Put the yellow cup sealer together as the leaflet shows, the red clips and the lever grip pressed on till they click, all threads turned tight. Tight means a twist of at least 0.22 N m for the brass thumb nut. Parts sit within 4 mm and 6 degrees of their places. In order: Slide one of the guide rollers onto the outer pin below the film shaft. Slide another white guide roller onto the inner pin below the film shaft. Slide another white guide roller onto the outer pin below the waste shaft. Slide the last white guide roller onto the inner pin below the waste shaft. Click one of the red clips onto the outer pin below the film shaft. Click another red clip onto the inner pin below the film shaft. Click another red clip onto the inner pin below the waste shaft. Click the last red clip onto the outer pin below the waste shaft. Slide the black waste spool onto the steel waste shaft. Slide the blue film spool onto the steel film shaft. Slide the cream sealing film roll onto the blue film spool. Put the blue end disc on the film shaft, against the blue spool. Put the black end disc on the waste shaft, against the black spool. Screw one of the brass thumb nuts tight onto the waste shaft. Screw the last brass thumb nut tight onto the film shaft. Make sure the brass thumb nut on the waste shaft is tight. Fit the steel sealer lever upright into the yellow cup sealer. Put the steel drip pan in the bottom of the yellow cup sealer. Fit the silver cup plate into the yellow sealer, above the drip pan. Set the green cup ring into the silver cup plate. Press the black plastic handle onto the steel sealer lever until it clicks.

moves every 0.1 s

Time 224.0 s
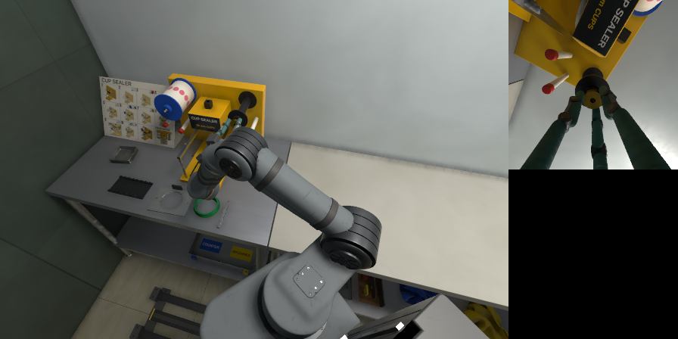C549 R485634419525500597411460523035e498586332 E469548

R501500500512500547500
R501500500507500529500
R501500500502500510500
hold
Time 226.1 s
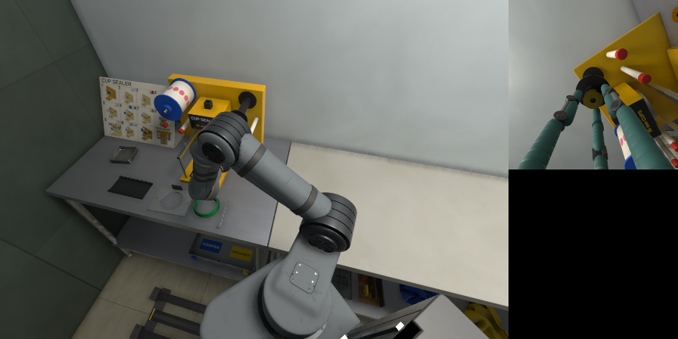C549 R485634419525500597526596493045e488581337 E469548

R500500500487501448500
R500500500487501448500
R500500500487500447500e494499503
R500500500487500448500
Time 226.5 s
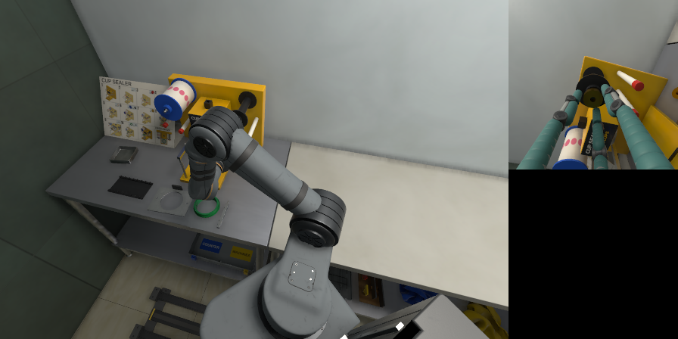C549 R485634419525500597586546478045e485579339 E469548

R501500500487500448500
R499500500487500448500
R499500500487500447500
R500500500487501447500
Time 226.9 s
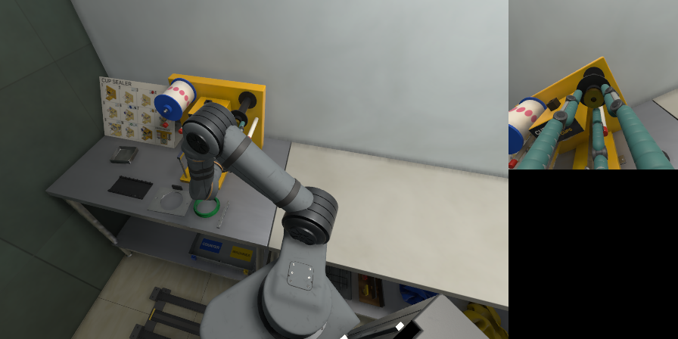C549 R485634419524500597592467477045e481578341 E469548

R501500500487501448500
R500500500487500448500
R500500499486500448500
R500500499486500448500
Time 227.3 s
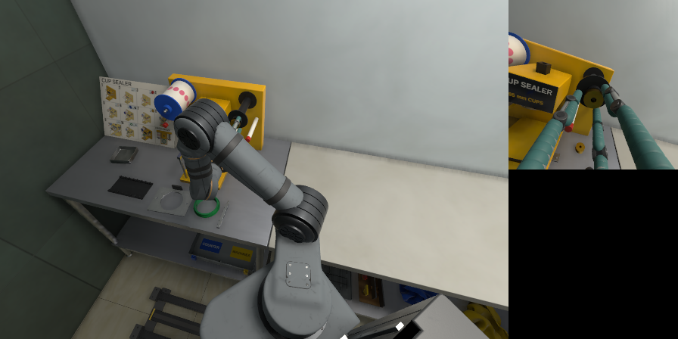C549 R485634419525500597539409490045e477577343 E469548

R500500500487500447500
R500500500487500448500
R500500500487500448500
R499500500488500451479
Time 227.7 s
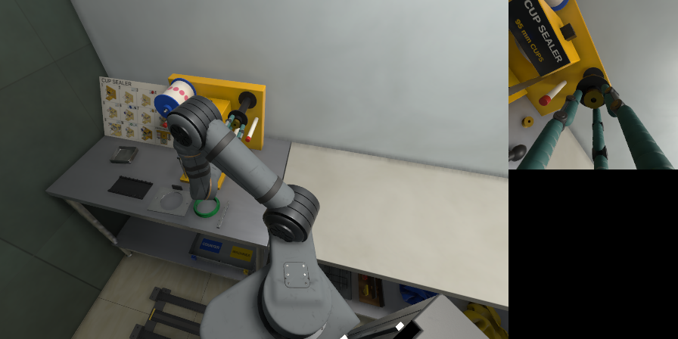C549 R485634419525500597462408510045e473576344 E469548

R500500500492500468500
R500500500496500486500
hold
R499500500501500504500
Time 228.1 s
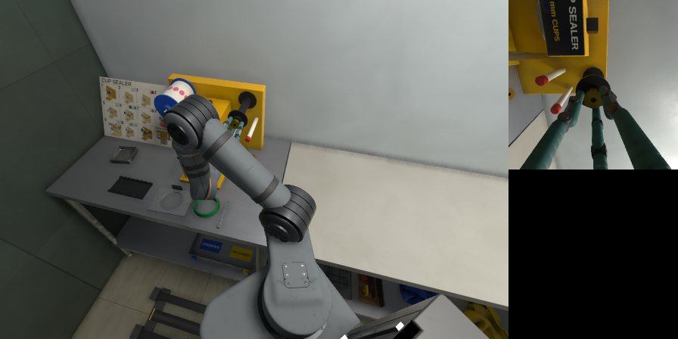C549 R485634419525500597436425517036e472576345 E469548

R499500500506500523500
R499500500511500542500e508501496
R499500500514500551500
R499500500514500553500
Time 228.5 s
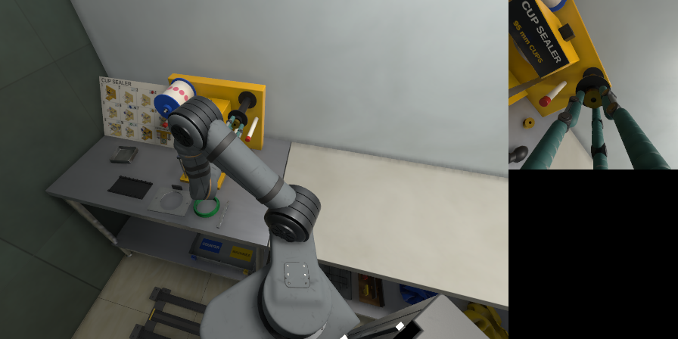C549 R485634419525500597483402504035e474576344 E469548

R500500500514500553500
R500500500514500553500
R500500500514500553500
R500500500514500553500
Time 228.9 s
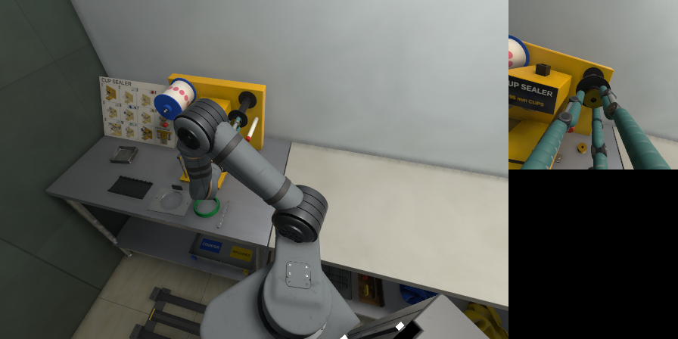C549 R485634419525500597559421485035e477577342 E469548

R500500500514500553500
R500500500514500553500
R500500500514500553500e513505495
R500500500514500553500
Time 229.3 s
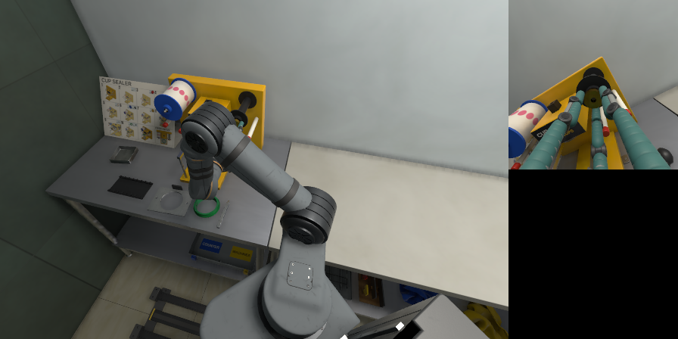C549 R485634419525500597596492475035e482578340 E469548

R500500500514500553500
R500501500514500553500
R500501500514500553500
R500501500514500553500
